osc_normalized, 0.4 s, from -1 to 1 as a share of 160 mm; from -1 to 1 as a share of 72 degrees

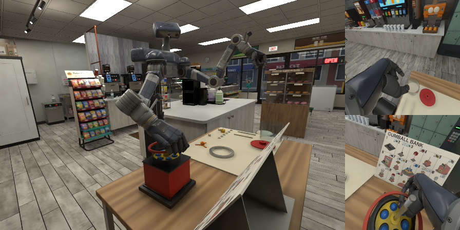R 431 -622 1068, 12 38 -92, 98 -18 5, 0, tips 18 36 106, 19 53 107, 7 45 63, -10 43 55, -22 42 51. L 653 73 1364, 20 -38 -90, -87 -49 2, 16, tips 15 -25 124, 15 -68 125, 6 -43 75, -10 -40 66, -21 -39 59. Base. Camera 662 -1074 1314, -47 85 -22, 88 48 -4

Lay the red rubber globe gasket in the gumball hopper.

[-0.003, -0.004, -0.084, 0.000, 0.000, 0.000, 1.00, 0.000, 0.000, 0.000, 0.000, 0.000, 0.000, 0.000, 0.000, 0.000, 0.000, 0.000, 0.000, 0.000, 0.000, 0.000, 0.000, 0.000, 0.000, 0.000, 0.000, 0.000, 0.67, 0.000, 0.000, 0.000, 0.000, 0.000, 0.000, 0.000, 0.000, 0.000, 0.000, 0.000, 0.000, 0.000, 0.000, 0.000, 0.000, 0.000, 0.000]
